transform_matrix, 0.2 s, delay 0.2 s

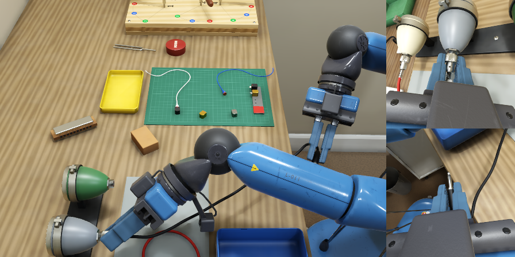R 333 -3 83, 30 70 -64, 92 -40 0, 11. L 707 153 71, 78 36 -51, -2 -80 -59, 18. Base. Camera 593 554 709, -3 -71 -70, -100 4 0
right matrix: 0.255 0.918 0.305 0.333 0.591 -0.398 0.702 -0.003 0.765 0.001 -0.644 0.083; gripper: 0.011
left matrix: 0.626 -0.025 0.780 0.707 -0.476 -0.804 0.356 0.153 0.618 -0.594 -0.515 0.071; gripper: 0.018
base: 0.000 0.000 0.000

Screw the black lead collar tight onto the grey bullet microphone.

right matrix: 0.256 0.917 0.305 0.332 0.591 -0.398 0.702 -0.003 0.765 0.001 -0.644 0.083; gripper: 0.000
left matrix: 0.610 -0.009 0.792 0.707 -0.769 -0.248 0.589 0.150 0.191 -0.969 -0.159 0.073; gripper: 0.033
